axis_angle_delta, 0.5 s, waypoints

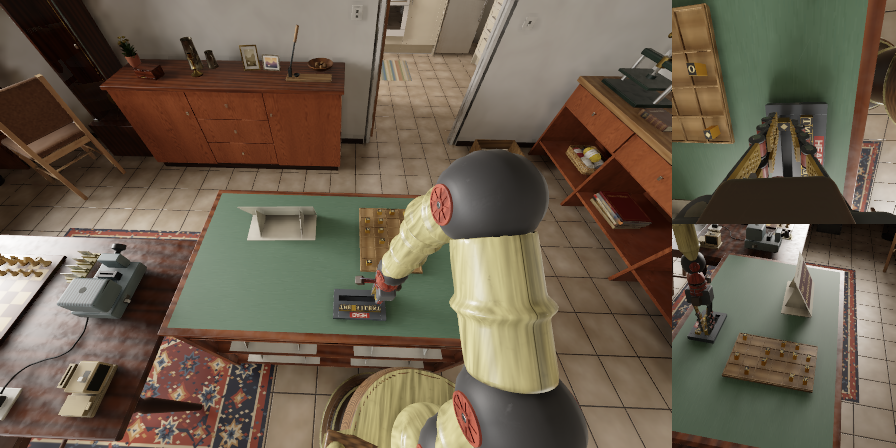R 409 139 56, 12 2 -99, -97 -19 -12, 19. Base. Camera 48 211 943, 58 14 -80, 23 -97 0

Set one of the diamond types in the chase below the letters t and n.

position: 0.2 -0.2 -0.9; rotation: -0.24 0.97 0.00 4.2; gripper: 1.5
base: 0.0 0.1 0.0
